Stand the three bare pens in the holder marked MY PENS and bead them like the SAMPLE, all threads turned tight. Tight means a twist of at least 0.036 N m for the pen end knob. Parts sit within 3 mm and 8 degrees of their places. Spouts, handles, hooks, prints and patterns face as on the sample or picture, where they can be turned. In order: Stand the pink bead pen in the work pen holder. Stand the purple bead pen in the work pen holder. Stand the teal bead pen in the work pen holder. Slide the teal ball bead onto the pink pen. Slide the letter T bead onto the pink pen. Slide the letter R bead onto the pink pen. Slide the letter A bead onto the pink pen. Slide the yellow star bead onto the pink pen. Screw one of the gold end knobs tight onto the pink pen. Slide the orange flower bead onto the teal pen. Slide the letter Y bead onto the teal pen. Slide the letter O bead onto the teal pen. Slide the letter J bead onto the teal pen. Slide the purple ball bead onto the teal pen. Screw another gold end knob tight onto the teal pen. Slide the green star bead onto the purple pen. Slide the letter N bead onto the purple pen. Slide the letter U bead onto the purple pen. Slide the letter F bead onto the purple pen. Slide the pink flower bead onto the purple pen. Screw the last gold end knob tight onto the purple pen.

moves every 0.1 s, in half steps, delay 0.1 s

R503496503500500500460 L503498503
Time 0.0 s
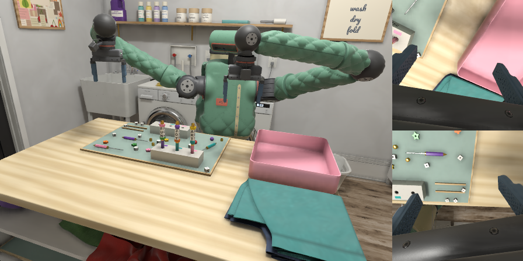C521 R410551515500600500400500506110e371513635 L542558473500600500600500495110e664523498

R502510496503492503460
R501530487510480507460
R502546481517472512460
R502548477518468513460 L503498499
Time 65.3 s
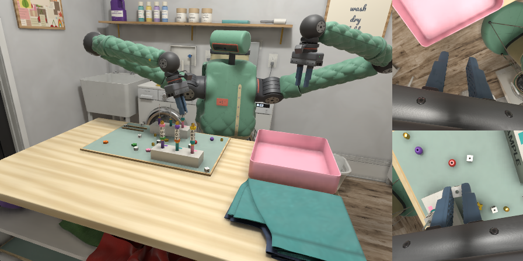C521 R488577511531594484456499410014e370518594 L606546500500600500448500586027e719521548

R491454579503476499500
R492478562503484499500
R495494541500492500500
R498498519500496500500
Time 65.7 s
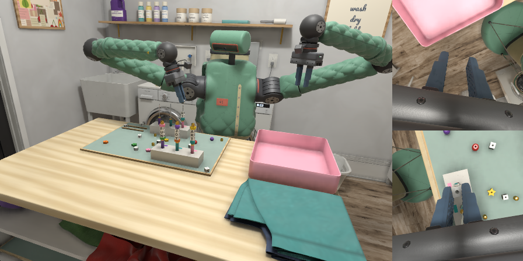C521 R486572523532594488467500406014e365525602 L606546500500600500448500586027e719521548

hold
R504498502
hold
hold
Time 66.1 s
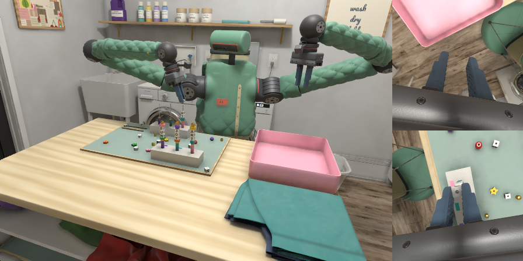C521 R486572524533594489468500405014e365525602 L606546500500600500448500586027e719521548

R501506503
R501516503
R499520502
R500518500
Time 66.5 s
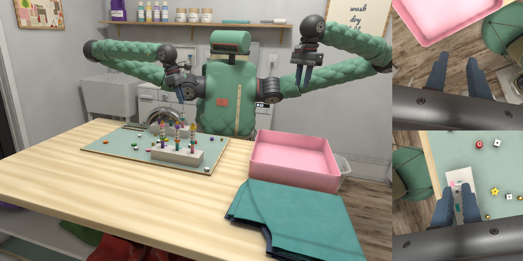C521 R486575524533594489468500405014e365526602 L606546500500600500448500586027e719521548

R501522503
R502528505
R499528506
R500522504
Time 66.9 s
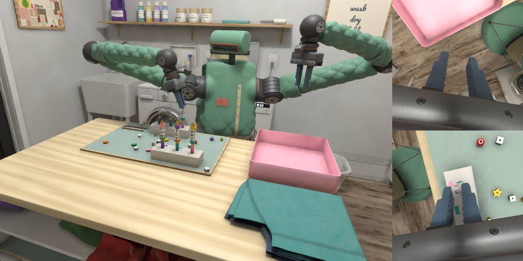C521 R486580524533594489468500405014e364528601 L606546500500600500448500586027e719521548

hold
R501502503e500502489
hold
hold
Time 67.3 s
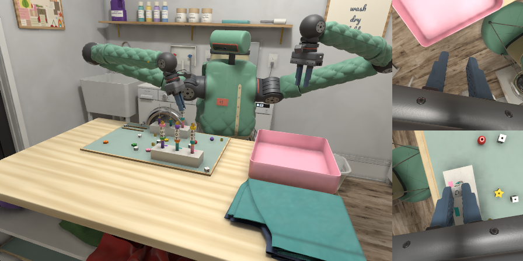C521 R486582524533594489468500405014e364530601 L606546500500600500448500586027e719521548

R501498503500500500521
hold
hold
hold
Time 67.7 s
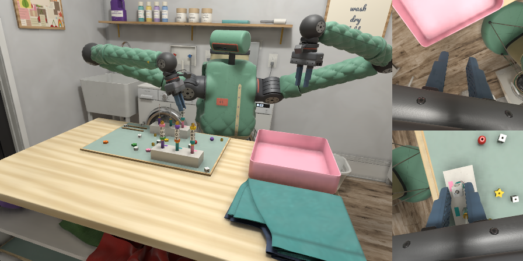C521 R486582525533594489468500405035e364530601 L606546500500600500448500586027e719521548

R500494500499500502500
R499478502499496502500
R498462499500492504500
R491450491500484509500
